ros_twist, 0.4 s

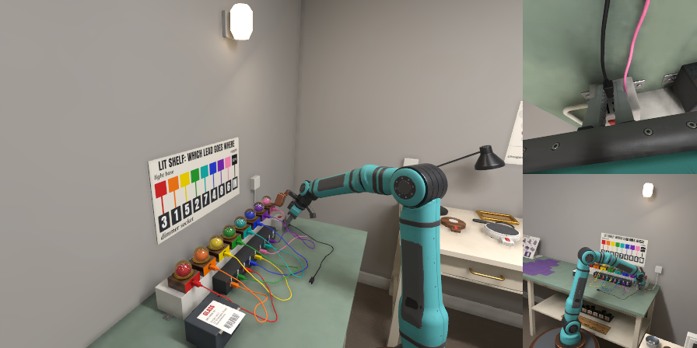R 746 -204 37, 46 13 -88, -28 96 0, 12. Camera 5 828 681, 64 -71 -29, -74 -67 1

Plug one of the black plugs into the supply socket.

twist: {linear: {x: -0.010, y: 0.000, z: 0.004}, angular: {x: 0.00, y: 0.01, z: 0.01}}
gripper: {position: 0.023}
